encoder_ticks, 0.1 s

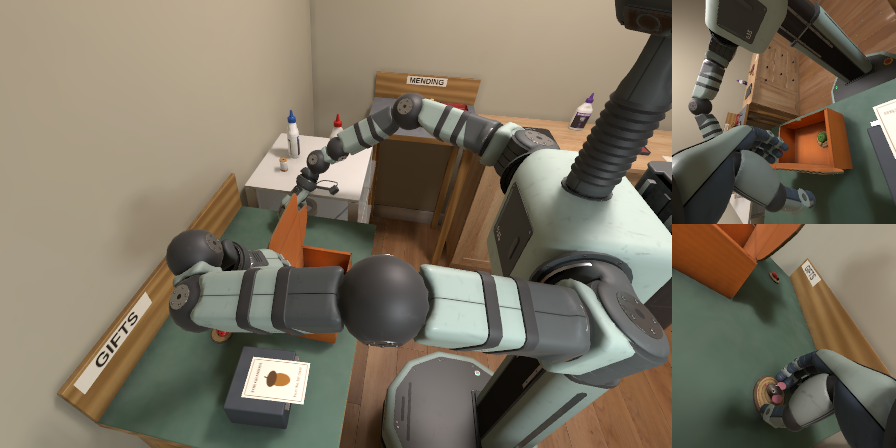R joints 100 33 31 62 -4 -30 -77, 631 -249 20, 3 4 -100, 64 76 5, 34, tips 13 16 105, 18 63 105, 3 63 105, -11 63 102. L joints 115 17 17 50 -65 -78 -80, 558 142 207, 20 -17 -96, 69 72 2, 57, tips 13 -5 105, 18 -74 105, 4 -74 105, -10 -75 102. Torso joints 728. Base. Camera 355 496 714, 14 -73 -67, -98 -20 1
3189,2420,2399,2752,2003,1703,1170,34,13,16,105,18,63,105,3,63,105,-11,63,102,3351,2237,2240,2617,1306,1164,1134,57,13,-5,105,18,-74,105,4,-74,105,-10,-75,102,728,0,0,2048

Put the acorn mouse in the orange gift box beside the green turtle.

3189,2420,2399,2752,2003,1703,1170,27,13,20,105,18,58,105,3,59,105,-11,58,102,3351,2237,2240,2617,1306,1164,1134,57,13,-4,104,18,-75,105,3,-75,105,-10,-75,102,728,0,0,2048
